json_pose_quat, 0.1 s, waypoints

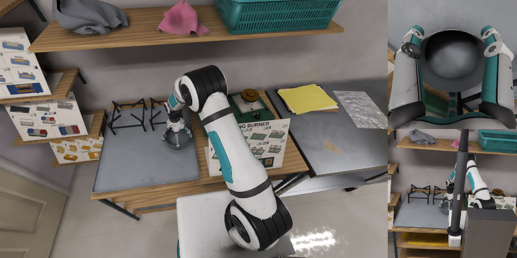R 595 200 62, 0 0 -100, 100 0 0, 158, tips 0 -90 147, 86 -27 147, 53 73 147, -53 73 147, -85 -28 147. Base. Camera 16 178 896, 59 -8 -81, -14 -99 0
{"arm": {"position": [0.595, 0.200, 0.062], "rotation": [0.001, -0.707, -0.707, 0.002], "gripper": 0.158, "thumb": [0.000, -0.090, 0.147], "index": [0.086, -0.027, 0.147], "middle": [0.053, 0.073, 0.147], "ring": [-0.053, 0.073, 0.147], "little": [-0.085, -0.028, 0.147]}, "base": [0.000, 0.000, 0.000]}

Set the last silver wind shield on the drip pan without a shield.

{"arm": {"position": [0.595, 0.200, 0.056], "rotation": [0.000, -0.707, -0.707, 0.002], "gripper": 0.155, "thumb": [0.000, -0.085, 0.147], "index": [0.081, -0.026, 0.147], "middle": [0.050, 0.069, 0.147], "ring": [-0.050, 0.069, 0.147], "little": [-0.081, -0.026, 0.147]}, "base": [0.000, 0.001, 0.000]}
